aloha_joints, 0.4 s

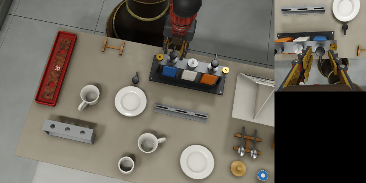R joints -43 16 29 89 0 45 20, 458 395 206, 0 0 -100, 38 -93 0, 43. Torso joints 255. Camera 965 582 1221, -29 -19 -94, -57 82 0
[-0.744, 0.281, 0.513, 1.556, 0.001, 0.780, 0.355, 0.32, 0.255]

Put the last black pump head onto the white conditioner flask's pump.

[-0.681, 0.283, 0.501, 1.543, 0.002, 0.806, 0.291, 0.32, 0.255]
